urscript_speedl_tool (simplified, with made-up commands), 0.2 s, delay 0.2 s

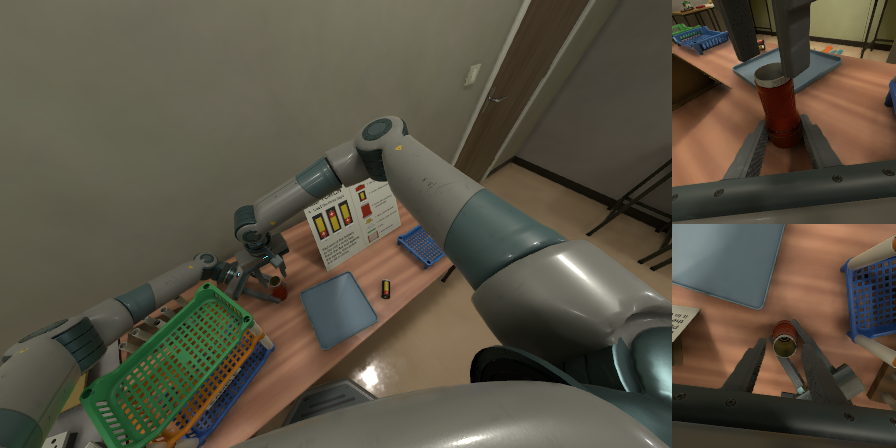R -196 650 341, 0 100 0, -81 0 -58, 54. L -199 756 341, 87 47 -13, -15 0 -99, 48. Base. Camera 776, 0 75 66, 100 0 0

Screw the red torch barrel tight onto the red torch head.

right: speedl(in_tool([0.000, -0.002, 0.056, 0.00, 0.00, 0.00]), a=5)
right: rq_move(148)
left: speedl(in_tool([0.000, 0.000, 0.000, 0.00, 0.00, 0.00]), a=5)
left: rq_move(179)
set_base([0.000, 0.000, 0.00])
